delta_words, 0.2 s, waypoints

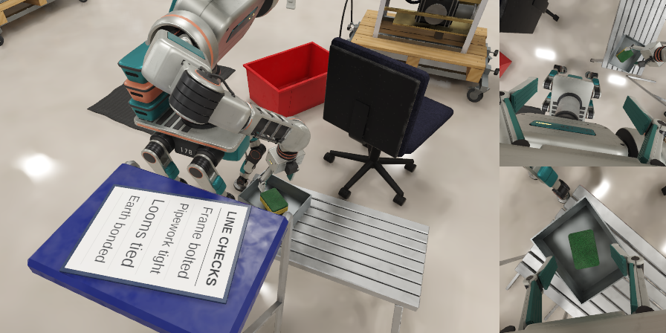R 87 927 891, -12 96 24, 88 -1 47, 97. L 148 443 1180, 0 100 0, -40 0 -92, 144. Camera 1556, 0 69 72, 100 0 0

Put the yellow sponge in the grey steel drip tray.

R left 1 up 43 away 1 tipleft 1 open 3 L right 0
